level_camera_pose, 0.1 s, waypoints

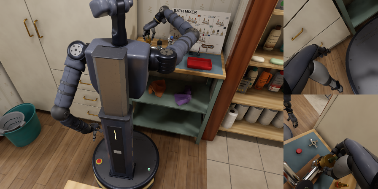R 59 693 1349, -1 100 0, -99 -1 -11, 21, tips 16 22 124, 15 72 125, 6 45 63, -10 43 56, -22 42 51. L -334 1264 902, 0 100 0, -16 0 -99, 96, tips 15 12 123, 21 -106 124, 4 -106 125, -13 -107 122, -28 -104 102. Base. Camera 1673, 1 68 73, 100 -1 0
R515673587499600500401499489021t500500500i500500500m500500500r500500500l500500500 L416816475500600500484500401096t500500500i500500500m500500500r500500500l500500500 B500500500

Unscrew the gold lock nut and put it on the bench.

R515673587500600500401500485006t500516497i501486497l501500500
